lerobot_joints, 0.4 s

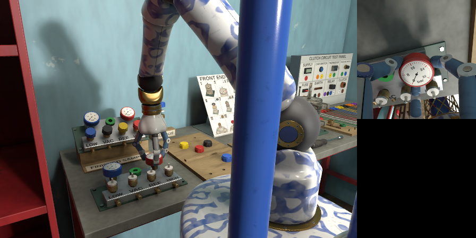R joints -55 33 -37 115 30 42 122, 439 169 53, 0 -1 -100, -54 -84 1, 49, tips 0 -32 146, 28 16 146, -29 15 146. Torso joints 514. Base. Camera -306 328 407, 91 -30 -29, -31 -95 -1
{"j1.pos": -54.5, "j2.pos": 33.4, "j3.pos": -37.4, "j4.pos": 114.7, "j5.pos": 29.5, "j6.pos": 41.7, "j7.pos": 121.7, "grip.pos": 34, "thumb_x.pos": 0.0, "thumb_y.pos": -32.0, "thumb_z.pos": 145.8, "index_x.pos": 28.1, "index_y.pos": 16.2, "index_z.pos": 145.7, "middle_x.pos": -29.1, "middle_y.pos": 14.6, "middle_z.pos": 145.9, "t1.pos": 513.6, "forward.pos": 0.0, "left.pos": 0.0, "turn_left.pos": 0.0}

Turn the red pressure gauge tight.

{"j1.pos": -58.0, "j2.pos": 35.1, "j3.pos": -42.1, "j4.pos": 114.6, "j5.pos": 33.1, "j6.pos": 43.3, "j7.pos": 138.0, "grip.pos": 15, "thumb_x.pos": 0.0, "thumb_y.pos": -25.4, "thumb_z.pos": 143.8, "index_x.pos": 19.9, "index_y.pos": 12.4, "index_z.pos": 143.2, "middle_x.pos": -20.8, "middle_y.pos": 10.6, "middle_z.pos": 142.9, "t1.pos": 513.8, "forward.pos": 0.1, "left.pos": 0.0, "turn_left.pos": 0.0}
